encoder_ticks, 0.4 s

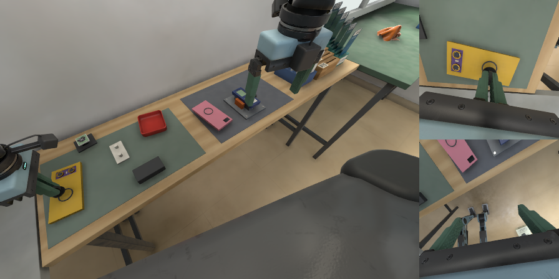R joints 2 134 40 118 126 -75 49, 423 -264 227, 0 0 -100, 0 -100 0, 110. L joints 136 58 -115 114 -87 77 151, 468 294 54, 0 1 -100, -99 -12 0, 6. Torso joints 362. Base. Camera 199 -26 452, 56 -21 -80, -36 -93 0
2074,3576,2500,3396,3476,1194,2610,110,3596,2702,744,3346,1058,2922,3771,6,362,0,0,2048

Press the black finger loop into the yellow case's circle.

2074,3577,2500,3396,3476,1194,2610,110,3577,2698,739,3344,1041,2906,3775,0,362,0,0,2048
